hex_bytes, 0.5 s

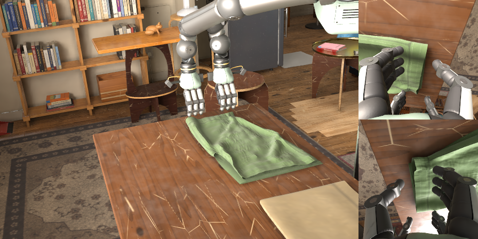R 123 663 1599, 2 100 -8, 29 -8 -95, 55, tips 0 -37 145, 23 36 147, 0 36 147, -23 36 147. L -4 660 1560, 1 100 -8, -29 8 95, 56, tips 0 37 145, 23 -36 147, 0 -36 146, -23 -36 147. Base. Camera 1509, -3 41 91, 100 8 0

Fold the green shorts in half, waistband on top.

7FA8109208008008008EE8008008008008008008008008008008008007FE7F59288008008008E8800800800800800800800800800800800800800800800
